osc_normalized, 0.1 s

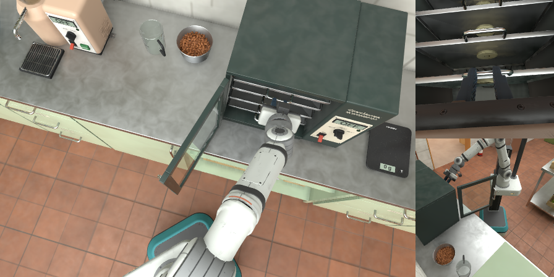R 391 -565 1210, 55 -56 -62, 71 70 0, 24. Camera 203 -190 2023, 23 -14 -96, -49 -87 1

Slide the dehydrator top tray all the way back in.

[0.004, -0.007, 0.000, 0.000, 0.000, 0.000, 0.57]
